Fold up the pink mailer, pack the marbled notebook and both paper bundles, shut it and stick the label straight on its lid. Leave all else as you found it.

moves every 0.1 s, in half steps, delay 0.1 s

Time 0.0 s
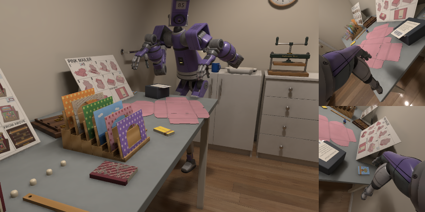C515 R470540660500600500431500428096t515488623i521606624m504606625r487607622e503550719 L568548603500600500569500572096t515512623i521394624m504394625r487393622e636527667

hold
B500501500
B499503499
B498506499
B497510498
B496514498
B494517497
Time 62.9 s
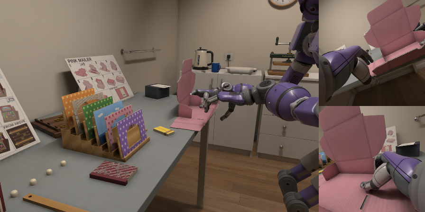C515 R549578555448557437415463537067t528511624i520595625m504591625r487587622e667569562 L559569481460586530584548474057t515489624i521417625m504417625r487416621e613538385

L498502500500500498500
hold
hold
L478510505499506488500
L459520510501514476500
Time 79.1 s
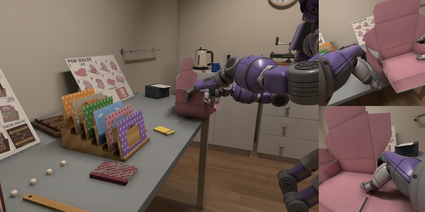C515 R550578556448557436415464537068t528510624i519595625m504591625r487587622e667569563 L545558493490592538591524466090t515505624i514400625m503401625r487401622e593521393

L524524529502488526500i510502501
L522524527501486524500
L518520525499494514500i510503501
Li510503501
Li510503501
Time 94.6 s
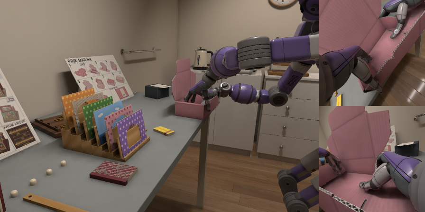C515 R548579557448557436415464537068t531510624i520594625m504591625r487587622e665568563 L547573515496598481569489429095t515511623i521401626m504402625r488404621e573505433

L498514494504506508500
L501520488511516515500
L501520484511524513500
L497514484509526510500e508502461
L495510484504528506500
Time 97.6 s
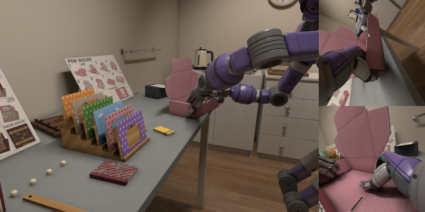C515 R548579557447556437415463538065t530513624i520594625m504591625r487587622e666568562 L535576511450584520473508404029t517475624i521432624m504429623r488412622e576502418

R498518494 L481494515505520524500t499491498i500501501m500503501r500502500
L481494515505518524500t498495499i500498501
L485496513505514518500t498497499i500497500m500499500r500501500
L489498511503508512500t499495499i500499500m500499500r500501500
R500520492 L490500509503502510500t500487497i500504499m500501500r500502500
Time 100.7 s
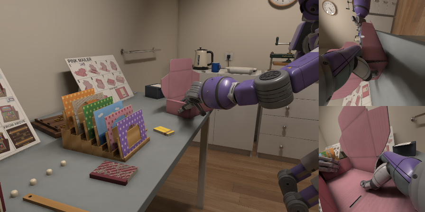C515 R548579559446555437416463540064t530514624i519596624m504591625r487587622e666569563 L527574516442562553440512421010t522468623i520443623m504441623r488439620e583530416

L514496499504502502500i500509496r500502500
L518496495
L524498493504502504500
L529498490504502504500
R499520490 L533498490504502504500m500504498r500502500e512496471
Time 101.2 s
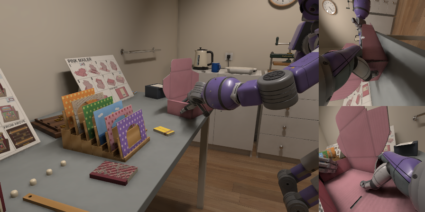C515 R548579558448556436415464538065t530513624i520595625m504591625r487587622e666568563 L529573513441562552442512419010t522468623i520443623m505442623r488440620e584529413

R500520492 L535500490502502504500
L538502492502502504500
R498518494 L538502494t496472487r500502500
L534502496504504504500
L530502500
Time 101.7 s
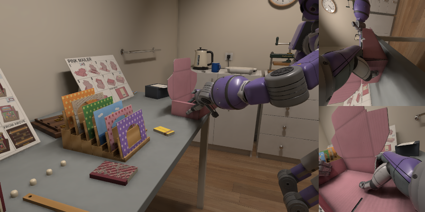C515 R548579557449557436414464537068t531509624i520593625m504591625r487587622e665568563 L536573509439562550445512418010t522468623i520443622m504442623r488443620e586526406

L526504502t495472488m500502499r500498501
R500518498 L520504505
hold
R498518498 L514504507
hold
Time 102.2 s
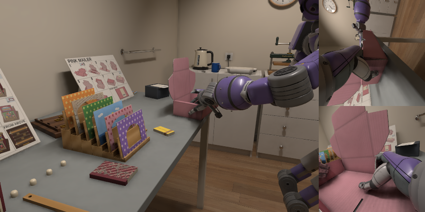C515 R548578557449557436414464536069t531508624i520593625m504591625r487587622e665568563 L538573508439562550445513417010t522468623i520443622m504443623r488441621e587525403

L512504507502506504500t497479492i500507497
L504500508500502502500t498492498i500502499m500501500
L498496506500500502500t500501500i500499500m500499500
R500516496 L498496506502500502500i500499500m500498500r500498500
Lt499501500i500499500m500498500r500497500
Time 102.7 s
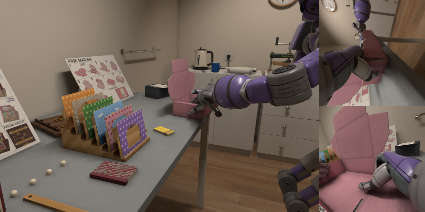C515 R548579557449557436414464537070t531507624i520593625m504591625r487587622e665568563 L538573508440563549446513417015t523471623i520441623m504442623r488441621e587524404

Lt499500499i500499500m500497500r500497500
R498516498 Lm500498500
L498500500t499498499
Lt499497499i500501499
Lt493498501i501496502m500497502
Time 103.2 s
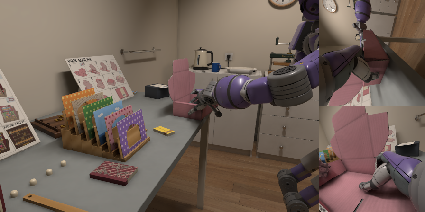C515 R548579557449557436414464537069t530508624i520593625m504591625r487587622e665568563 L538572509439562550445513417020t522474623i520438623m504439623r488437622e587525404

L492502502498500502500t493494500i501498501m500498502r500501500
L481504509494498504500t496491499i501502500m500499501
R498518498 L473506516492496504500t501497499i500503499m500501499
L469506518492496504500t504503500i499502499r500499500
L469506518492496504500t503502500m500501500r500499500
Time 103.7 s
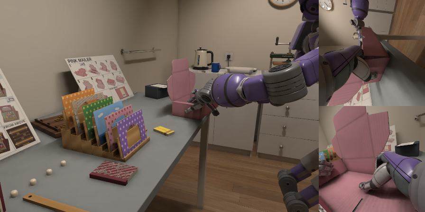C515 R548579557448557436414464537069t531508624i520593625m504591625r487587622e665568563 L534573510437562546447508416019t518471623i521436624m504438624r488438621e585523406

L469506516492496506500t502502500e480484529
L469506514492496506500i500501500m500499500e482480527
L471508514492496504500i500501500r500499500
L477506511494496504500t500499500i500501500
L486504505t500499500
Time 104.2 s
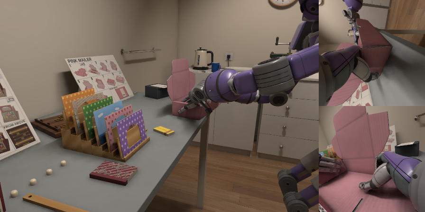C515 R548579557448557436414464537069t531508624i520593625m504591625r487587622e665568563 L527574514432562540449500414023t520474623i520434624m504437624r488437622e580520414

L494502500
Li500502499
Li500503499
L492502500
L484502505500504500500
L484502505
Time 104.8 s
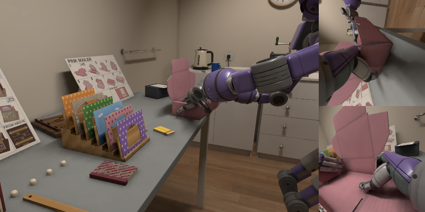C515 R548579557448557436414464537069t531508624i520593625m504591625r487587622e665568563 L526574515431561539450499414022t521473623i520434624m504437624r488436622e580519416

L490502503i500504500
L494502500500502500500m500501500
L496502500i500504499
hold
Li500504499
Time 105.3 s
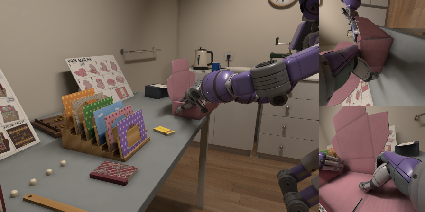C515 R548579557448557436414464537069t531508624i520593625m504591625r487587622e665568563 L524574516433561541447499415022t521473623i520435624m504437624r488436622e580522417

Lt494502501i501497501m500497501r500499500
Lt495496500i501500501m500499501r500502500
Lt497487497i500505499m500502500r500502500
Lt501480494i499511497m500505498
Lt502482493i499512496m500505498
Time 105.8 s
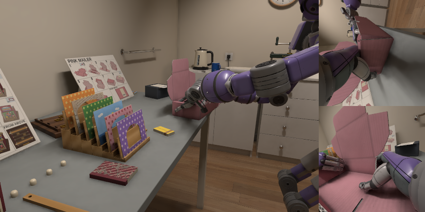C515 R548579557448557436414464537069t531508624i520593625m504591625r487587622e665568563 L524574516432561541447499415016t516467623i521434625m504437625r488438622e580522417

L500502502t502479492i500513496m500506498
Lt502481492
Lt503477490i500515495m500508497r500502500
Lt504474488i499516494m500509497
Lr500502500
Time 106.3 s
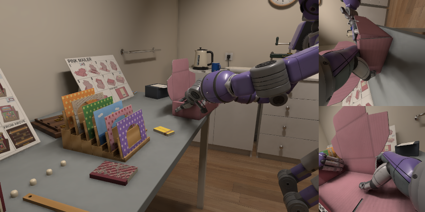C515 R548579557448557436414464537069t531508624i520593625m504591625r487587622e665568563 L523574515432561541448499415009t515464622i521438624m504440624r488439622e580522417

L502500504t504473487i499517494m501510497r500503500
Lt504472487r500503500
hold
hold
Lr501505498
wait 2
L500500504502502498500
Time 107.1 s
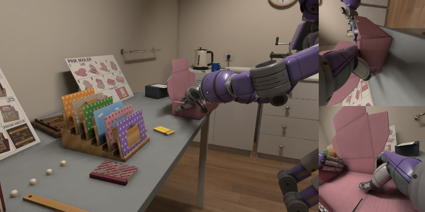C515 R548579557448557436414464537069t531508624i520593625m504591625r487587622e665568563 L524574515432561541447499415008t515464622i521440624m505441625r488443621e580522417

L500498502506508496500
L500496500510514493500
L498496500512516493500
L498494502512516493500
L500494500512516493500
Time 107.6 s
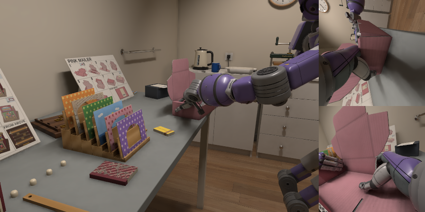C515 R548579557448557436414464537069t531508624i520593625m504591625r487587622e665568563 L524574515438562549441505419008t516464622i522440624m505441625r488443621e582528418

L500494500510512495500
L500494500508508500500
hold
hold
L502498502502502500500
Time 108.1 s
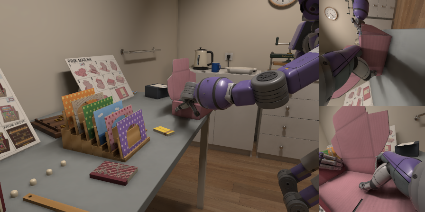C515 R548579557448557436414464537069t531508624i520593625m504591625r487587622e665568563 L524573516444561557435511425008t517464623i522441624m505442625r488443621e583531420

R500516496
hold
hold
L502504500500500502500t502478491i499510496m500507496r500503499
L502516500496494504500t501482494i499507498m500505497r500502499
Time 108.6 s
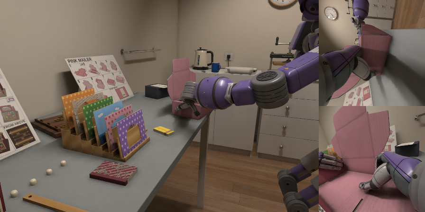C515 R548579557448557436414464537069t531508624i520593625m504591625r487587622e665568563 L523573516444561557436511424008t517464623i522441624m505442625r488443621e582530420

L502524502492488506500t500486495i499505498m499504497
L502532500490486509500t500489497i499504499m499504498
R498518498 L502538500492490506500t501491497i500503499m500504498r500501499
L500538500t501492498i500504499m501502500
L500538498t501492498i500504499r500501500
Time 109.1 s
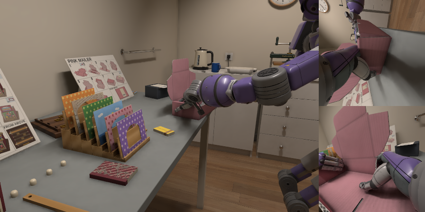C515 R548579557448557436414464537069t530509624i520594625m504591625r487587622e665568563 L524575516437561547443504418009t515465623i521440624m504441624r488443621e582528418

L500540498t502493498i500503499r500501500
Lt502493498m500502499
R498520498 L498540498t502494498
hold
L500540498500500506500
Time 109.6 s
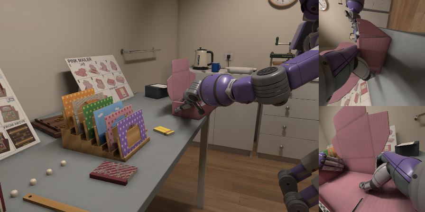C515 R548579557448557436414464537068t530509624i520594625m504591625r487587622e665568563 L524575516438563546443504418010t513466623i521440624m504441625r488442621e581527419

R496518498 Lt503494499
Li500502500
hold
hold
hold
L498528498501498510500t503485495i500507497m500504498r500502499
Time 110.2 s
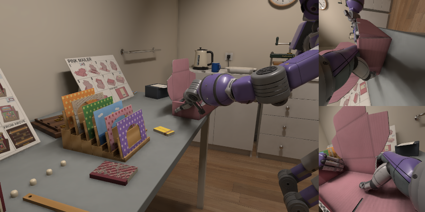C515 R548579557448557436414464537068t530509624i520594625m504591625r487587622e665568563 L524575516438564545444503418011t513466623i521439625m504441625r488442621e581527419

L498518500499494512500t505474489i500514494m500507497r500503499
L498506502497492514500t506470486i499516493m500509496r500504499
L498498502499492514500t505470486i499516494m500509497
L500496502i499516494m501509497r501504498
L500496502t504471486m501509497r501505498
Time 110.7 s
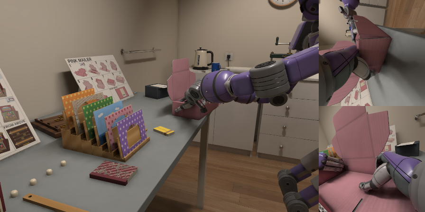C515 R548579557449557436414464537069t531508624i520593625m504591625r487587622e665568563 L523575516432562539448497415004t514462623i521443624m504443624r487443621e580522418

Lt504470485i499515494m501510496
hold
R500518496 L498498500508506502500
L496498498514514497500
L496498498516520495500t503472487i500512495m500508496
L496494496516520495500t503470486
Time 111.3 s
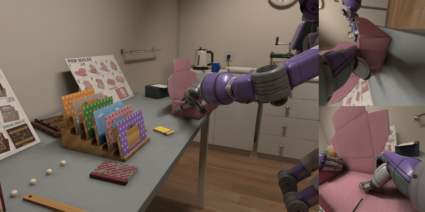C515 R548579557448557436414464537069t531508624i520593625m504591625r487587622e665568563 L523574516435561545444501417004t515463623i520445624m505444625r488444621e581526418

L496496496518522495500t503468484i500513494
L496496496518520497500i499513494
R498518498t484491501i501502500m500504500r500509500 L500498496512514499500m500508496
Rt485494501i501498500m500501500r500505500 L502500496508510502500i498512495
Rt483488500i500502500m500504500r500507500
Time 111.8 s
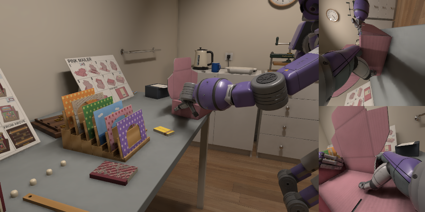C515 R548578557449557436414464537069t532508624i521593625m504592625r487589622e665568563 L523573516445560559434512426004t516464623i521445624m505445625r488444621e583532421

R498518498t480486499 L500502498506506502500
Rt477484499m500502500 Lt502468484
Rt475483498
Rt478481498
Rt475480496 Lt501468483
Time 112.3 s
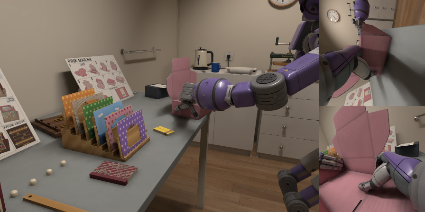C515 R548578557448557436415464537074t531506625i521595625m504595625r487596622e665568563 L523573516446560559434513426004t516464623i520445624m505445625r488444621e583532421

R500520496t473479495
R500518496t470479493
Rt468478493 L500506498502502506500t499474489i500508497m499506497r500504499
Rt467478492 L502516500498494508500t498479492i501505498m499505498r500503499
Rt466477491i501500501 L502526500495488512500t497483494i501503499m500504498
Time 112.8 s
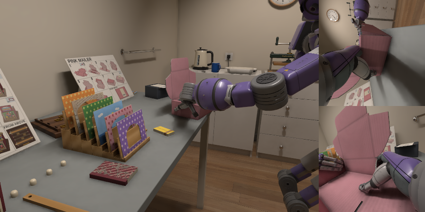C515 R548577557447556436415464539077t528504625i520595625m504595625r487596622e665568563 L523573516445560558434512425004t516464623i520445624m505444625r488444621e583532421

R502520498t465477490i502499501 L502532502491484515500t496486495i500502499m500504498
Rt465476489 L502536502493488512500t496489496i500502499m500504498
Rt464476488i503498500 L502534500499494510500t502490496i499503498m500503498r500502499
R500518498t464479489i504498500 L500536498t502491497i500503499
Rt464481489 L500536498i500502499
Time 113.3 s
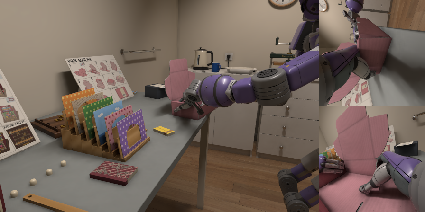C515 R548577557447555435415465540079t526501625i519596626m504595625r487596622e665568563 L523575516437562547443503418005t514464623i521443624m504443625r487443622e582528419

R500520498t465483490i504499500 L502538498t502492497m500502499
Rt466485491i504500500 L500540498
Rt467487491i504500500 Lt501492498r500501500
Rt467489492i504501500 Lt501493498
Rt468489492
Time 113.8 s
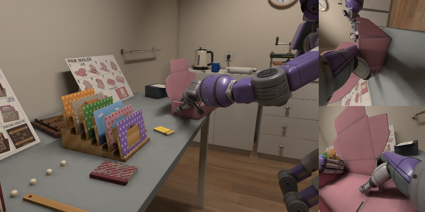C515 R548577556447555435415466540077t526502625i521594625m504595625r487596622e665568562 L523575516437562546443504418006t514464623i521443624m504443624r487443622e582529419

Rt469489493 Lt502493498i500502500
Rt470488493i502502500 Lr501502499
Rt471488493
Rt472487494
Rt473487494i501501500
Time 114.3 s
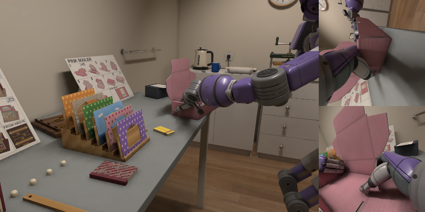C515 R548577556448555435415465539078t526503624i522595625m504595625r487596622e665568562 L523575516437562546443503418006t514464623i521443624m504443624r488443622e582528419

R502518498t474487494
R504518496t476487494
R504518496t477486495
R504518496t478485495i501500500
Rt480484495
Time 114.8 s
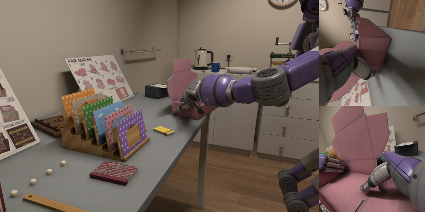C515 R549577556447556436415465539076t525505624i522596625m504595625r487596622e666568562 L523575516437562546443503418006t514464623i521443624m504443624r488443622e582528419

Rt481483495
Rt482483495i501499500
Rt484483495
Rt485483496
Rt486483496
Lt503484494i499507497m501505498
Lt504473488i499513494m501509497r500504499
Rt485483496 Lt505468484i499516493m501510496r500505498
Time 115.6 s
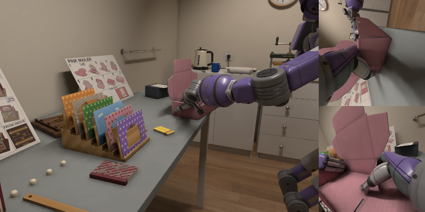C515 R549578556447556436415464538076t527505624i521595625m504595625r487596622e666568562 L523575516437562546443503418005t514463623i521444624m504443624r488443622e582528419

hold
R500514496506502496500i502499500
R502508494505510490500
R502502494503516486500 Lm500510496
R500496494503518484500
R498492496503520484500i501501500
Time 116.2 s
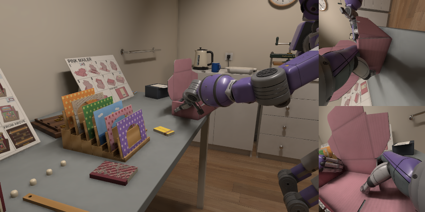C515 R550577556446559440416470545079t523500623i521594625m504595625r487596622e667570560 L523575516437562546443503418003t514462623i521444624m504444625r487443621e582528419

R498492496503520484500
R500494504503508488500t493493497e494500500
R503496518506486494500t496496498i500501500 L502538498
R506498528506468498500t496498499
R508500530504464498500t504504503
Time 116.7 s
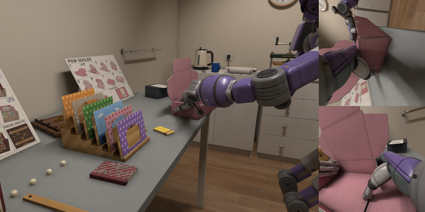C515 R551575557449566444417479551092t513488620i522595625m504595625r487596622e666570559 L523575516437562547443503418003t514462623i520444624m504444625r487443621e582529419

R512498535502464496500t503509504i499500500
R519494543502462496500t505509504
R533486550504472498500t500506502r500499500
R551480551508490498500t500507501i500496500m500498500
R559482541514506497500t499503500i500498500
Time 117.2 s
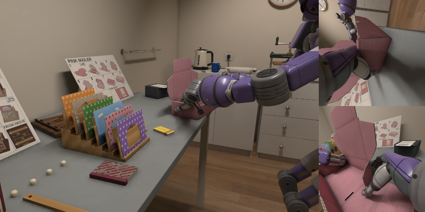C515 R558572566470568434405480522083t516497624i521595625m504595625r487596622e665561576 L523575516437562546443503418003t514462623i520444624m504444625r487443621e582528419

R551488517520518497500t500505501i500497501r500498500
R544490497526522498500t500513501i500492501m500495500r500496500
R537492486528522500500t500501500i500499500m500499500
R535494482528522500500t500507500i500497500m500498500r500497500
R533496480528522500500t500495499i500502499m500499500r500499500
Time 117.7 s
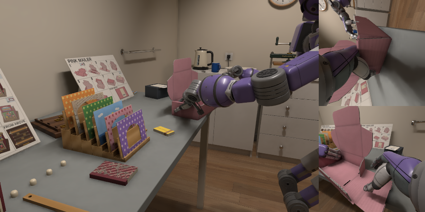C515 R572568571463580454408476531066t515508625i521588626m504591625r487592622e682561579 L523575516437562546443503418003t514462623i520444624m504444625r487443621e582529419

R531496480528522500500t500498500r500497500
R527496478528520500500t500509500i500495500m500495500
R527496474530522500500t500502499i500497500m500496500r500497500
R524498473530522502500t500507499i500494500
R518498467530522502500t500497499i500499500m500498500
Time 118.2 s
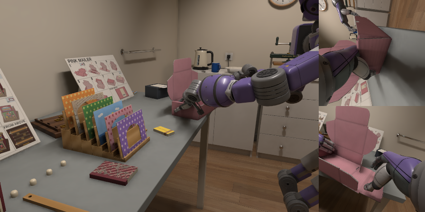C515 R581567566455588484416465542060t515511625i521586626m504587625r487588622e690567569 L523575516437562546443503418003t514462623i520444624m504444625r487443621e582529419

R512498461530520504500r500498500
R505496452530518506500t500498500i500499500m500498500r500497500
R495496444531516508500i500499500
R482498431531516510500t500502500r500497500e486516425
R469498416531514512500t500508500i500497500m500498500e467510454
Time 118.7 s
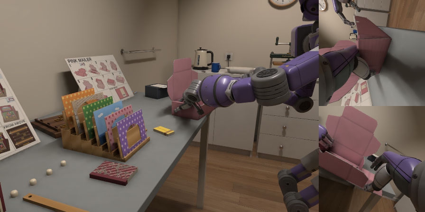C515 R584565556450585517427448544060t515509624i521584626m504584625r487585622e691574548 L523575516437562546443503418003t514462623i520444624m504444625r487443621e582528419

R455498411527510512500t500502500i500499500m500499500e443506483
R445500411519506509500t500506500i500496500m500497500e420502497
R437500414510502507500t500497500i500501500m500499500e404494502
R431500420506500504500i500501500e405490488
R427502420504500504500e416490461
